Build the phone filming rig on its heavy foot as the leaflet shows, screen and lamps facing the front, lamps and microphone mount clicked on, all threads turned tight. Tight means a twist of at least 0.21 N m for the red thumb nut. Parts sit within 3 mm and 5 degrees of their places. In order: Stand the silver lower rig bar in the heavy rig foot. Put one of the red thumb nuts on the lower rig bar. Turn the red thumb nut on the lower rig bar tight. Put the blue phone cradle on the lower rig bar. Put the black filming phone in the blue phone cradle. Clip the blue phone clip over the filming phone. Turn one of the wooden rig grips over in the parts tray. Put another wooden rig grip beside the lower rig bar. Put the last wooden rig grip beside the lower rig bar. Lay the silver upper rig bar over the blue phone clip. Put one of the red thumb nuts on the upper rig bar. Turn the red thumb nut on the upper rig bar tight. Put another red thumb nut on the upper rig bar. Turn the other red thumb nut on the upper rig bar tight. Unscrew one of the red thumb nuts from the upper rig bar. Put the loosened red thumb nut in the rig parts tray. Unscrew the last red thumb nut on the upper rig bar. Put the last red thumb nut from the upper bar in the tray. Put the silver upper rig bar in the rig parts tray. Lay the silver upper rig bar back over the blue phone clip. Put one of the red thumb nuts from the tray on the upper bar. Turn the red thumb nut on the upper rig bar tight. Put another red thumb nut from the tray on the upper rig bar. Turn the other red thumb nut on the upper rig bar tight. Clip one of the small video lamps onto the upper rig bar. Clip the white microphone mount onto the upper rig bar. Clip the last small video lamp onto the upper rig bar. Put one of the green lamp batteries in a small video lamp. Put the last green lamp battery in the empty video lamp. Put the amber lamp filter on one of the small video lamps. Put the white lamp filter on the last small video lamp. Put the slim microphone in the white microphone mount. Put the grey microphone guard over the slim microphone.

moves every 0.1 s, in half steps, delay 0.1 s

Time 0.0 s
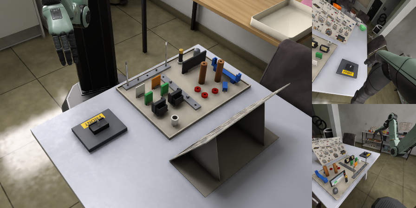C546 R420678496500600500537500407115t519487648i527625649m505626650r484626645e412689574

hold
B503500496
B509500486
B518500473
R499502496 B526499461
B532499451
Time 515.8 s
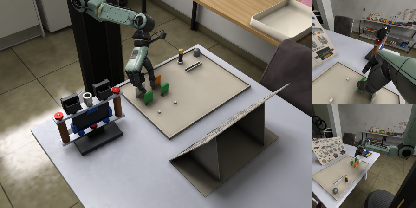C546 R492727499536589473437502423016t520531648i520581650m508552590r487548580e419678592

R495496493504466512500t500502501i500498501r500500501
R495496493503466510500t499501501i500499501m500500501r500500501
R497498494502464510500t500501500i500499500
R499498494502464510500t501513497i502487497m500500498r500500498
R497498494500466512500t500501500i500499500m500501500r500500499
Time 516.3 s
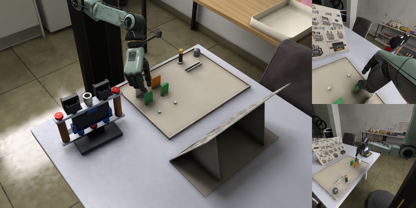C546 R491726498533594488467499406011t520535648i521577650m508552590r486548580e416678594

R497500494500466512500t500505499i500496499m500500499r500500499
R497502494500464510500t499495501i499505501m500500501r500500501
R499502494498464510500
R499502494498466510500
R499502494498466510500
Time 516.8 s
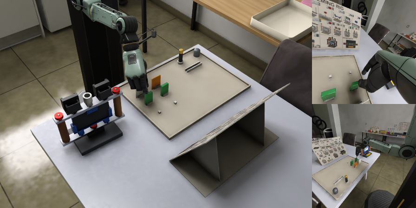C546 R490727496525597497500497400008t519537648i521575650m508553589r486548580e417678595

R497504494496466511500
R497506496496464511500
R497506496494464511500
R497508496493466509500
R497512496493466509500
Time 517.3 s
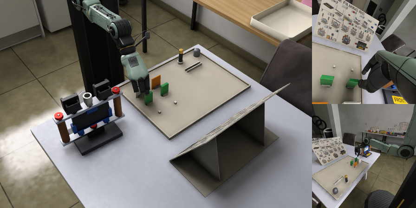C546 R489728495515599499534494406009t519536648i521575650m508553590r486548580e418678594

R497512496493466509500
R500518498493470507500
R498524498495476505500
R498526498496484503500
R500526498
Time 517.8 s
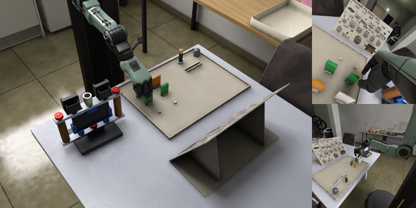C546 R488733494508600497559493420009t519536648i521575650m508553590r486548580e419678593

R500518500
hold
hold
hold
R500480500t500496500i499505500
R500460500502502500500t500492500i499508500
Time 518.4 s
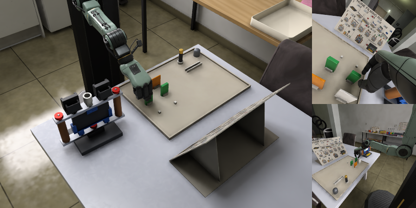C546 R488736494508600496560492420009t519536648i521575650m508553590r486548580e419678592

R500460502504512497500t500490500i499511500
R502470502505524495500t500492500
R503480504507530493500
R503486504507532493500
R501490504507534491500
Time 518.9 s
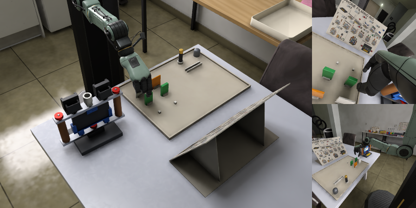C546 R489728495512599499546493412026t519525648i520587650m508553590r486548580e419678593

R501492504507534491500i500501500
R503494504505532491500
R503494504505532491500
R501496504504534489500
R503496504502534490500
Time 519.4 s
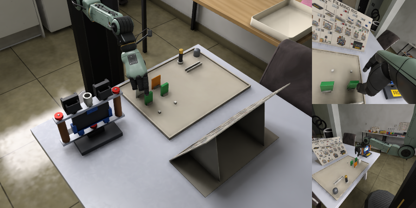C546 R489725496520598499515496401027t519524648i520588650m508553590r486548580e417678594

R503498506502532490500
R501498506502532490500
R501498506500534490500
R501500506500534490500
R503502506500532490500
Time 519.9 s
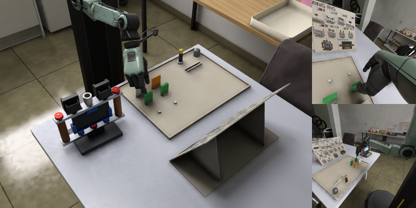C546 R490724497530595493483498402028t519524648i520588650m508553590r486548580e416678595

R503502506498532490500
R503502506498532490500
R503502508498534488500
R503504508498534488500
R503506506497532490500
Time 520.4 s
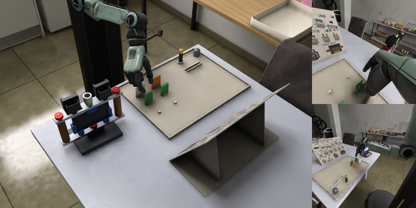C546 R491725498536592481452500412028t519524648i520588650m508553590r486548580e416678594

R505506505495532491500
R505508507497532490500
R503512506497528492500
R503516504497524494500
R503520504497514496500
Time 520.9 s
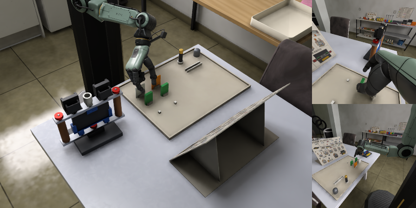C546 R492727499536587466428503430028t519524648i520588650m508553590r486548580e420678591

R500522502500506498500
R498514502500502500500
hold
R500500500
hold
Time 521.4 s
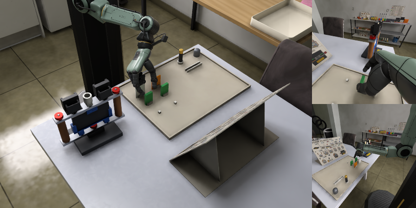C546 R492731500535586462423503436028t519524648i520588650m508553590r486548580e421678590

hold
hold
R500516498
R497530496
R497528496502500500500
R500520500
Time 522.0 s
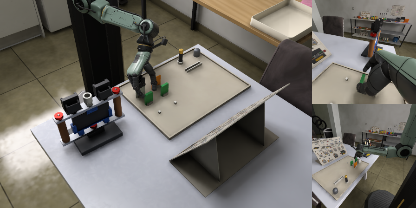C546 R492735499535586463423503436028t519524648i520588650m508553590r486548580e421678590

R500510500
hold
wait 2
Rt500501500i499499500
Rt501505500i500496500
Rt500505500
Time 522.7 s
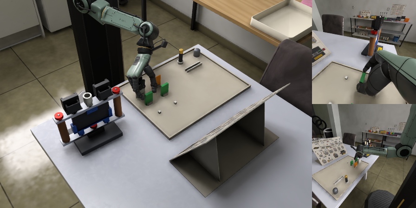C546 R492737499535586463423503436027t519525648i520588650m508553589r486548580e422678590

Ri500495500
Rt500503500i500496500
Rt500503500i500496500
Rt500503500i500495500
Rt500501500i500497500
Rt501506499i501494499m500500498r500500498
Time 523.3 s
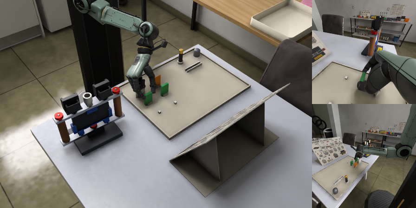C546 R492737499535586463423503436019t519530649i520582650m508553589r486548580e422678590

Rt501510497i502490497m500500496r500500496
Rt501511497
Rt501512497i502488497m500500496r500500496
Rt501512498m500500496r500500497
Rt501511498i501488498m500500496r500500497
Rm500500496r500501497
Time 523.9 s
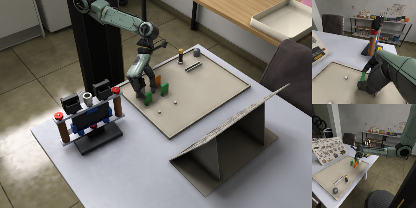C546 R492737499535586463423503436017t520531648i521581650m508553583r487549574e422678590

R500496500
R500480500m500500497r500501497
R498460500m500500497r500501497
R495436497
R493418493m500501498r500501498
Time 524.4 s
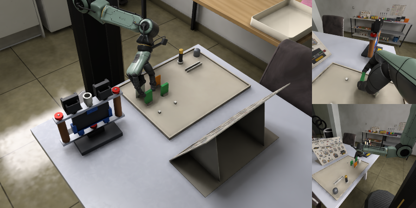C546 R492732499535586463423504436017t520531648i520581650m508553578r486550569e421678590

R488408490
R483404484
R478404477
R471406470500502500500
R464410465
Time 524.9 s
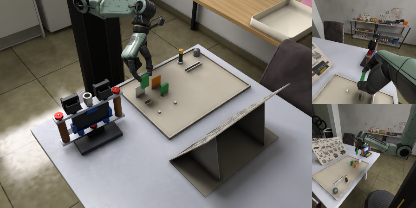C546 R488707496535586464424504436018t520531648i520581650m508554576r486551568e422678590

R459416460
R453424455498504502500
R448428449
R443436444500502500500
R438444441500504500500
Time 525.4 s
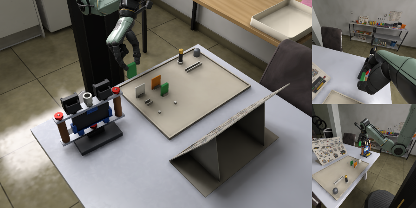C546 R475684484534586463422504437018t520531648i520581650m508554576r486551568e427677583

R436454437
R434466437500504500500
R439482443
R448496451
R467508471
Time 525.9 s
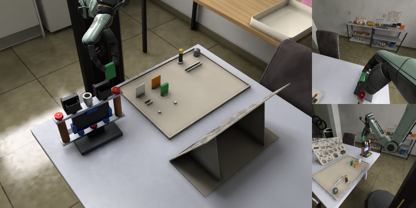C546 R458673467534587463421505439018t520531648i520581650m508554576r486551568e430676572

R486516488
R498514498
R500506500
hold
R500500500500502500500
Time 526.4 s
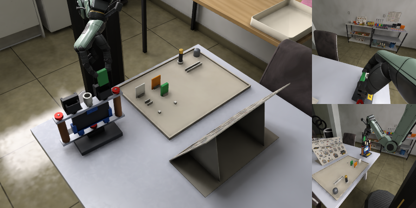C546 R453676463533587463421504439018t520531648i520581650m508554576r486551568e428676571

hold
hold
R502504500500500502500
R502510500500502502500
R500514500
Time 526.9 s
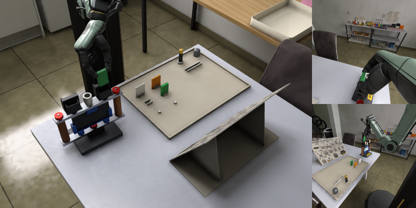C546 R453676463533587463420504440018t520531648i520581650m508554576r486551568e429676571

R500518500
R500528500
R500538502
R500540502
R500536500
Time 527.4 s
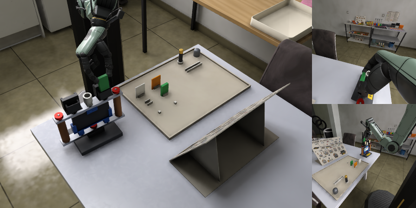C546 R453683463532587462420504441018t520531648i520581650m508554576r486551568e427676575

R500528500
R500518502
R500508502
R500502500
hold
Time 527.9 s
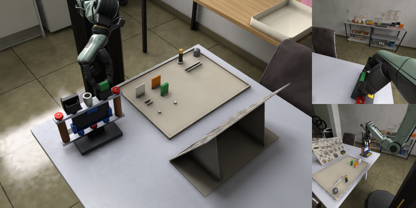C546 R453690463532587462420504441018t519531648i520581650m508554576r486551568e426677578

hold
Rt501506499i501494499
Rt499500500i500499500
Rt500499500i500501500
hold
Rt500499500i500501500
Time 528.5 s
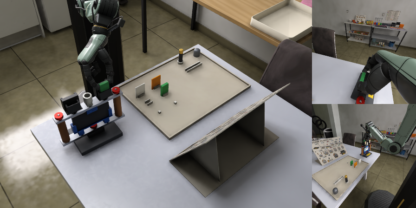C546 R453690463532587462420504441020t519529648i520582650m508554576r486551568e426677578

hold
Rt500495500i499505500m500500501r500500501
Ri499506500m500499506r500498506
Ri499504499m500498509r500497508
Rt500499500m500499509r500498508
Rm500500507r500500506
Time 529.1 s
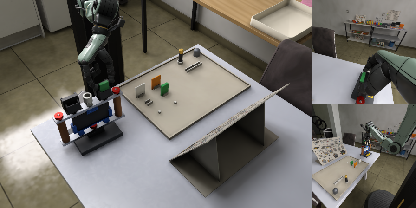C546 R453690463532587462420504441027t519524648i519588650m508552584r487548574e426677577

Rm500500503
R500488500m500500502r500500502
R500470500i500499500
R509454509500500502500
R526448522503498504500m500501501
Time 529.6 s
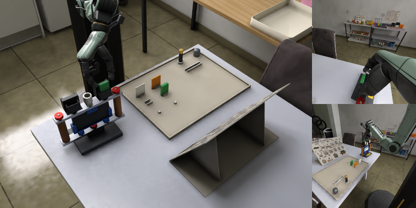C546 R454685463532587462420504441027t519524648i519588650m508552589r487548579e427677576

R544464538505498503500
R561496553507498505500
R570526560509498505500
R570542560509498505500
R568550558507498505500
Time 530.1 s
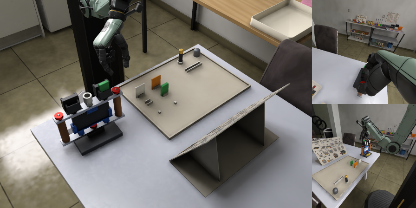C546 R468683476529590467420503440027t519524648i519588650m508553589r487548579e430676576

R568554558507498505500
R563558557509498505500
R561560553509496505500
R561562553507496503500
R561562553507498503500
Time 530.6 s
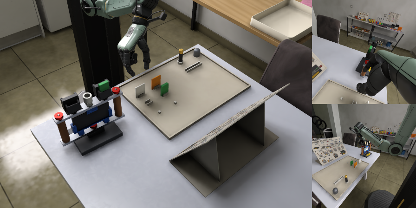C546 R486699492524593473421502438027t519524648i519588650m508553589r487548579e432677581

R558562552507498503500
R558564552507498503500
R558566550509498503500
R556566548509498505500
R549564541507498503500
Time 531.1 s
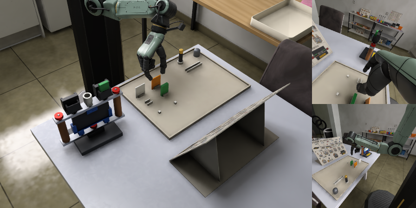C546 R502717506520595478422502438027t519524648i519588650m508553589r487548579e436676582

R540558534504498501500
R526546524504498501500
R512534512
R505522503
hold
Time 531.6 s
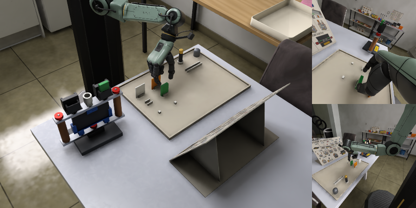C546 R510730513518596481422502437027t519524648i519588650m508553589r487548579e442675581

hold
hold
hold
R498514500500498500500i500501500
R498528498502496500500
R498528498
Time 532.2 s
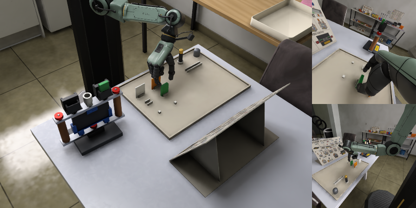C546 R510732513519596481423503437027t519524648i519588650m508553589r487548579e442675581

R500520500
R500512500
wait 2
Rt500501500i500499500
Rt500505500i500496500
hold
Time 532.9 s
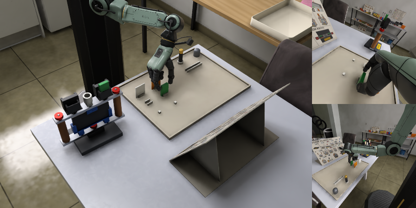C546 R510737513519597482423503436028t519524648i519589650m508553589r487548579e442675581

Rt500504500i500496500
Rt500503500i500496500
Rt500503500i500496500
Rt500504500i500496500
Rt500501500i500499500
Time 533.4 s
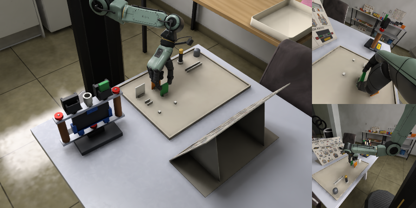C546 R510737513519597482423503436019t519530649i520583650m508553589r487548579e441675581

Rt501505499i501495499m500500498r500500499
Rt501509498i501490498m500499496r500500496
Rt501510498i501489498
Rt501511498i502488498m500500496r500500496
Rm500500496r500500497
Rt501512497m500500496r500500497
Rm500500496r500501497
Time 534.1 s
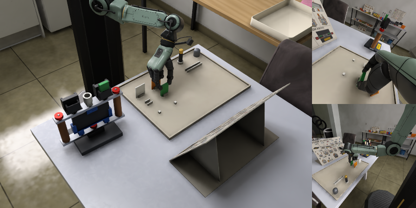C546 R510737513519597482423503436017t519531649i521581650m508552584r487548574e441675581

R500496500
R500478500i501489497m500500496r500501497
R498456498
R495432493t501511498m500501497r500501497
R492414485
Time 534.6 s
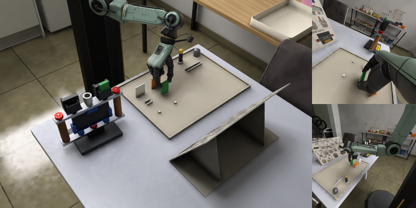C546 R510732513519597482424503436016t519531648i520581650m509552578r487550570e441675581

R484404474
R478404463500502502500m500501499r500502499
R472408452
R465414445500502500500
R458422440
